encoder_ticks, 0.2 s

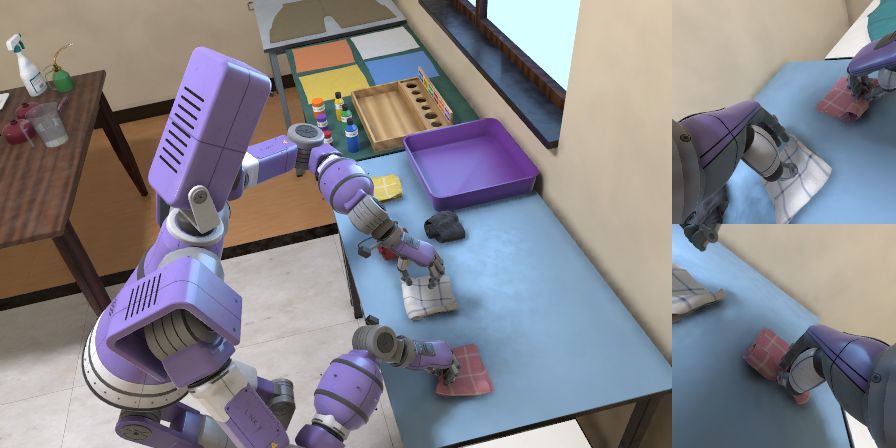R joints 52 33 -50 112 4 -71 54, 515 -100 780, 16 1 -99, 99 6 16, 0, tips 16 45 121, 20 60 125, 4 59 125, -13 54 122. L joints 99 48 -89 117 39 -62 61, 515 99 863, 3 -1 -100, -95 32 -3, 37, tips 15 -21 125, 21 -72 125, 4 -73 125, -13 -73 121. Torso joints 405. Base. Camera 367 -804 1876, -2 75 -66, 99 -9 -13
2645,2427,1481,3327,2095,1236,2658,0,16,45,121,20,60,125,4,59,125,-13,54,122,3176,2594,1039,3375,2494,1342,2743,37,15,-21,125,21,-72,125,4,-73,125,-13,-73,121,405,0,0,2048

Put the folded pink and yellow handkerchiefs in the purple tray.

2647,2423,1482,3322,2101,1228,2658,0,17,57,116,20,45,120,5,53,123,-13,54,122,3176,2594,1039,3375,2494,1342,2743,36,15,-22,125,21,-72,125,4,-74,125,-13,-73,121,405,0,0,2048
